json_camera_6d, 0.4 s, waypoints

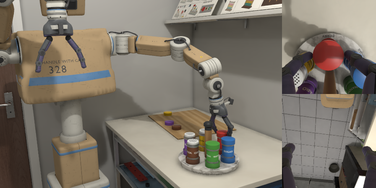R -259 -91 964, 4 98 21, 88 -13 46, 126, tips 0 -74 146, 0 74 147. L 362 173 1305, 26 91 32, 48 16 -86, 60, tips 0 38 145, 0 -39 146. Base. Camera 568, -4 -98 -21
{"right": {"position": [-0.259, -0.091, 0.964], "rotation": [-0.477, -0.164, 0.863, 0.878, -0.134, 0.460], "gripper": 0.126, "thumb": [0.000, -0.074, 0.146], "index": [0.000, 0.074, 0.147]}, "left": {"position": [0.362, 0.173, 1.305], "rotation": [0.836, -0.377, 0.400, 0.484, 0.160, -0.860], "gripper": 0.060, "thumb": [0.000, 0.038, 0.145], "index": [0.000, -0.039, 0.146]}, "base": [0.000, 0.000, 0.000]}

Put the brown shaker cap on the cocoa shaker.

{"right": {"position": [-0.260, -0.091, 0.963], "rotation": [-0.478, -0.162, 0.863, 0.878, -0.135, 0.460], "gripper": 0.126, "thumb": [0.000, -0.074, 0.146], "index": [0.000, 0.074, 0.147]}, "left": {"position": [0.348, 0.132, 1.326], "rotation": [0.836, -0.376, 0.400, 0.485, 0.163, -0.859], "gripper": 0.077, "thumb": [0.000, 0.047, 0.146], "index": [0.000, -0.047, 0.147]}, "base": [0.000, 0.000, -0.001]}
